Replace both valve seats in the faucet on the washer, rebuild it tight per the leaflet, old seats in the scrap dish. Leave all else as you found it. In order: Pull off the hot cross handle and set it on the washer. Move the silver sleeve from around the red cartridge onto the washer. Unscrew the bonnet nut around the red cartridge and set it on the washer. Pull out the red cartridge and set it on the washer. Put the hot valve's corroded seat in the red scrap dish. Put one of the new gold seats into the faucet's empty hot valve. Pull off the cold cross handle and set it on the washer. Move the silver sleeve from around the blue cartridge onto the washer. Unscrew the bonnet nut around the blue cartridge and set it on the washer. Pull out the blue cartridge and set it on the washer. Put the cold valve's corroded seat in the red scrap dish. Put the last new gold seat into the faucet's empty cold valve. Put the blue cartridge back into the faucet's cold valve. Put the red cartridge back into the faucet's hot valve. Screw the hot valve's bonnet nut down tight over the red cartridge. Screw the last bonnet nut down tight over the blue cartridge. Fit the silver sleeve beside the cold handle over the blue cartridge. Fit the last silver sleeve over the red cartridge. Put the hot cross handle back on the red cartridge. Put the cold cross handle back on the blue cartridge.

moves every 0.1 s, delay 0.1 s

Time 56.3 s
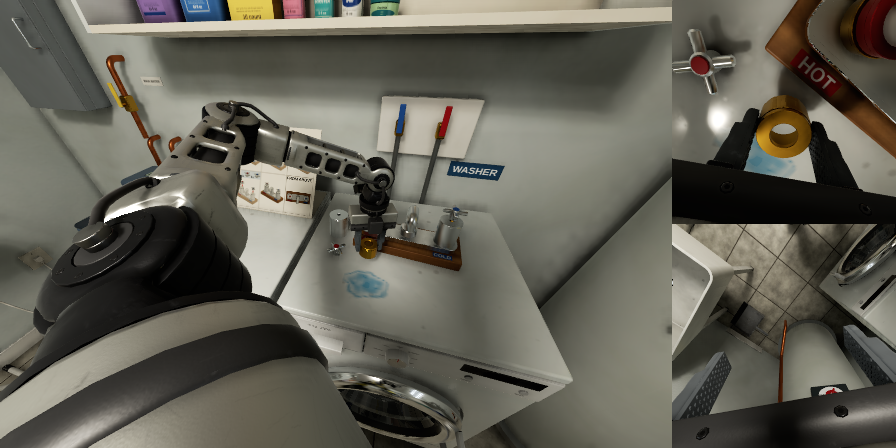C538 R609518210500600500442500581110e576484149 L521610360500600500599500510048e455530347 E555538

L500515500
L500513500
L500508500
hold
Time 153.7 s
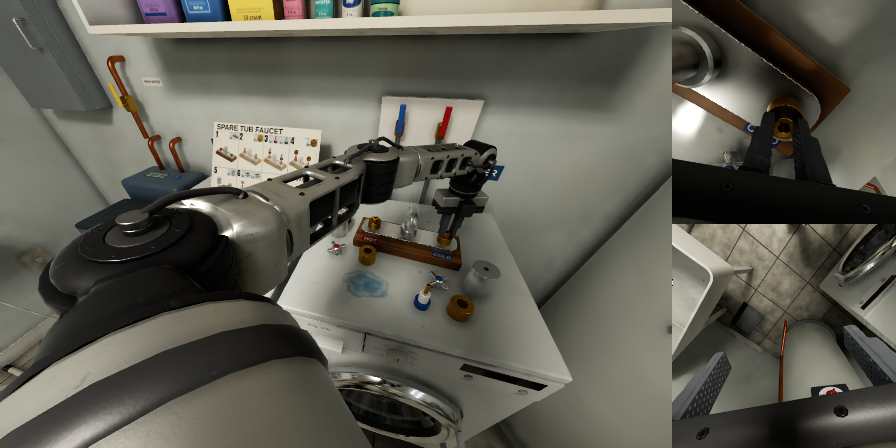C538 R609518210500600500442500581110e576484150 L575603368500600498600500504019e512542334 E555538

L499504500
hold
L499503499
hold
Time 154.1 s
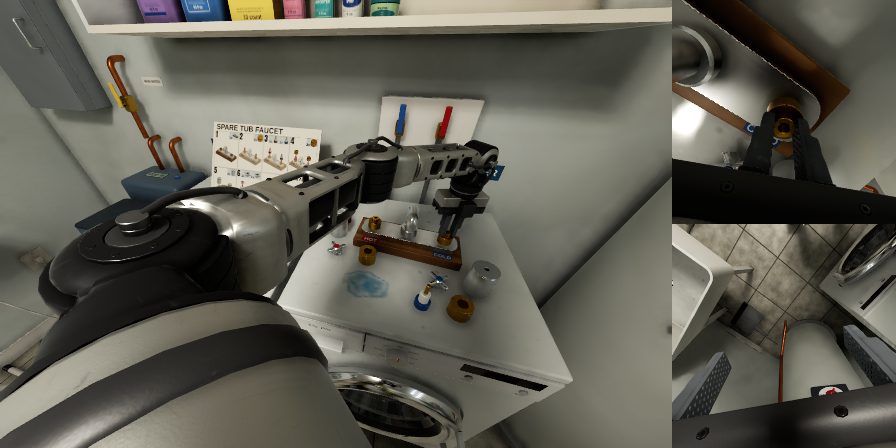C538 R609518210500600500442500581110e576484150 L575603367500600499600500505019e512542334 E555538

hold
L500503499
L501503499
L501504498
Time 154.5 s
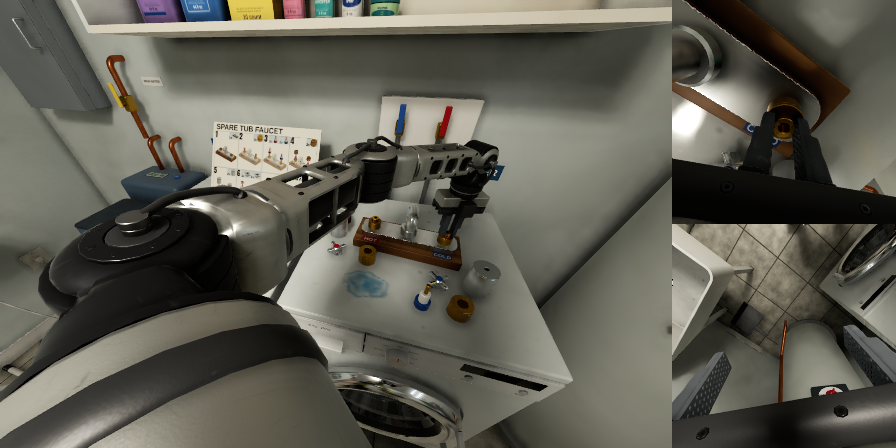C538 R609518210500600500442500581110e576484150 L575603367499600500600501505019e512542334 E555538

L502503497
hold
L502503497
L502503496
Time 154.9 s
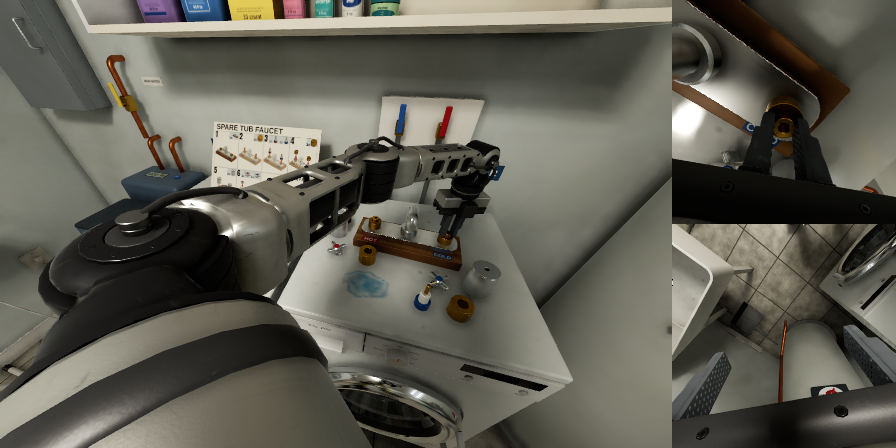C538 R609518210500600500442500581110e576484150 L576603367499600500600501505019e513542334 E555538

L502503495
L502503494
L502503493
L500500500500500500500
